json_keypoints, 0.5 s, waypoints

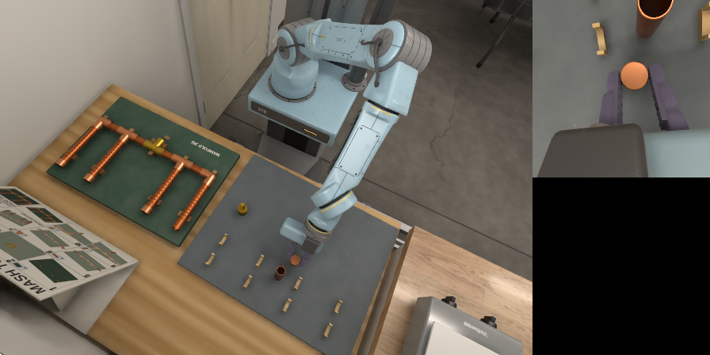R 612 280 48, 58 -1 -81, 1 -100 2, 26. Base. Camera 873 254 883, -45 -17 -88, -46 89 7
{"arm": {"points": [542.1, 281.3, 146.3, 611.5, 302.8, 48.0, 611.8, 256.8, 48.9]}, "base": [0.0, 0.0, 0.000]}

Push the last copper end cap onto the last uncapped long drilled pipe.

{"arm": {"points": [584.3, 140.5, 225.9, 601.2, 149.0, 107.0, 601.3, 129.0, 107.3]}}
